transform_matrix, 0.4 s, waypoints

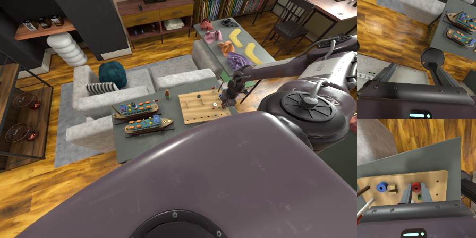R 316 -532 32, 0 0 -100, -93 36 0, 23. L 348 382 500, 0 0 -100, 0 -100 0, 110. Base. Head -31 65. Camera 106 -33 743, 36 -22 -90, -52 -85 0
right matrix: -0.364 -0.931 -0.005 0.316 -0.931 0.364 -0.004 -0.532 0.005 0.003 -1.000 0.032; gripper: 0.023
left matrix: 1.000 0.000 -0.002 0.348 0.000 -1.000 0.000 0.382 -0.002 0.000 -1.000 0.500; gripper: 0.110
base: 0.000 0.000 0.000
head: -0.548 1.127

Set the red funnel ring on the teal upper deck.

right matrix: -0.364 -0.931 -0.004 0.316 -0.931 0.364 -0.004 -0.532 0.005 0.003 -1.000 0.037; gripper: 0.018
left matrix: 1.000 0.000 -0.001 0.348 0.000 -1.000 -0.001 0.382 -0.001 0.001 -1.000 0.500
